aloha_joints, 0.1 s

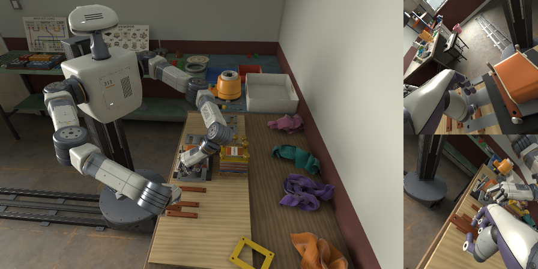R joints 90 24 -100 35 132 -98 -112, 636 -227 101, 0 0 -100, -55 84 0, 5, tips 18 35 106, 18 64 108, 6 45 63, -11 43 56, -22 42 51. L joints 82 1 -82 41 116 -94 -98, 582 -34 89, 0 -2 -100, 74 67 -1, 22, tips 13 -29 123, 23 -64 124, 6 -69 125, -10 -42 56, -22 -41 51. Torso joints 617. Base. Camera 1062 -536 807, -51 61 -61, 77 63 -2
[1.430, 0.026, -1.427, 0.710, 2.028, -1.647, -1.718, 0.23, 0.013, -0.029, 0.123, 0.023, -0.064, 0.124, 0.006, -0.069, 0.125, -0.010, -0.042, 0.056, -0.022, -0.041, 0.051, 1.562, 0.417, -1.754, 0.613, 2.311, -1.710, -1.952, 0.05, 0.018, 0.035, 0.106, 0.018, 0.064, 0.108, 0.006, 0.045, 0.063, -0.011, 0.043, 0.056, -0.022, 0.042, 0.051, 0.617, 0.000, 0.000, 0.000]

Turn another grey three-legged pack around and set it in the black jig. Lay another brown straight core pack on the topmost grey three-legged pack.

[1.406, 0.098, -1.423, 0.826, 2.018, -1.620, -1.693, 0.07, 0.018, -0.058, 0.111, 0.022, -0.051, 0.120, 0.006, -0.053, 0.118, -0.010, -0.042, 0.057, -0.021, -0.041, 0.051, 1.564, 0.420, -1.754, 0.619, 2.312, -1.708, -1.950, 0.00, 0.019, 0.052, 0.094, 0.022, 0.046, 0.097, 0.006, 0.045, 0.063, -0.011, 0.043, 0.056, -0.021, 0.041, 0.051, 0.617, 0.000, 0.000, 0.000]
